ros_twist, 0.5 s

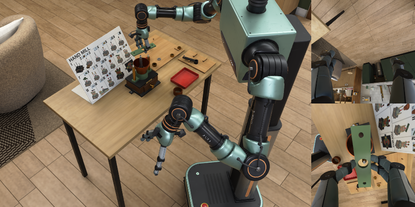R 448 -495 258, 1 0 -100, 50 -86 0, 30, tips 0 -24 145, 12 23 147, -12 23 146. L 470 332 410, 44 8 -89, -18 98 1, 126, tips 0 75 145, 12 -74 147, -12 -74 147. Base. Camera 498 998 1382, -5 -68 -73, -100 10 -2

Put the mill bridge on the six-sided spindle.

right_twist: {linear: {x: 0.035, y: 0.043, z: -0.055}, angular: {x: -0.01, y: 0.00, z: 0.33}}
right_gripper: {position: 0.015}
right_thumb: {thumb_x: 0.000, thumb_y: 0.000, thumb_z: 0.000}
right_index: {index_x: 0.000, index_y: 0.000, index_z: 0.000}
right_middle: {middle_x: 0.000, middle_y: 0.000, middle_z: 0.000}
left_twist: {linear: {x: 0.000, y: 0.001, z: 0.000}, angular: {x: 0.00, y: 0.00, z: 0.00}}
left_gripper: {position: 0.126}
left_thumb: {thumb_x: 0.000, thumb_y: 0.000, thumb_z: 0.000}
left_index: {index_x: 0.000, index_y: 0.000, index_z: 0.000}
left_middle: {middle_x: 0.000, middle_y: 0.000, middle_z: 0.000}
cmd_vel: {linear: {x: 0.000, y: 0.000}, angular: {z: 0.000}}
